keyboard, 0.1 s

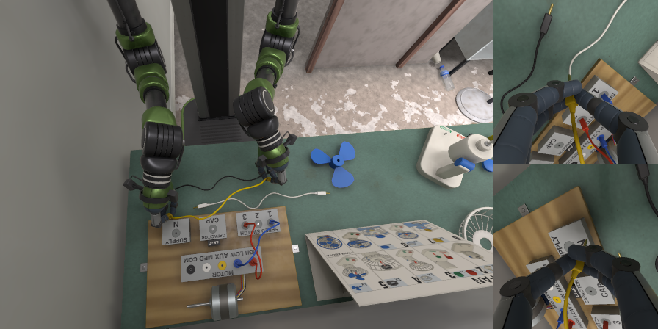R -179 659 85, -4 95 -31, 21 31 93, 0, tips 0 -8 143, 12 0 144, -12 14 147. L 114 650 193, 12 96 -26, 61 -27 -75, 0, tips 0 7 144, 12 -2 144, -12 -14 147. Base. Camera 776, 6 94 34, 100 -6 0

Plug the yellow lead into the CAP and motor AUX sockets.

R> d1 r1 s10 k1 e1 l3 L> a8 s5 k2 q2 j2
